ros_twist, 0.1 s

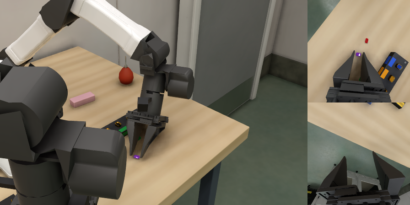R 397 -295 972, -3 2 -100, -5 100 2, 75. L 491 48 868, -9 -53 -84, -99 17 0, 23. Camera 604 -558 1400, -11 84 -54, 99 14 2

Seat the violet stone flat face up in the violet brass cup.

right_twist: {linear: {x: 0.000, y: 0.000, z: 0.000}, angular: {x: 0.00, y: 0.00, z: 0.00}}
right_gripper: {position: 0.075}
left_twist: {linear: {x: 0.002, y: -0.001, z: -0.006}, angular: {x: -0.01, y: -0.02, z: 0.00}}
left_gripper: {position: 0.023}
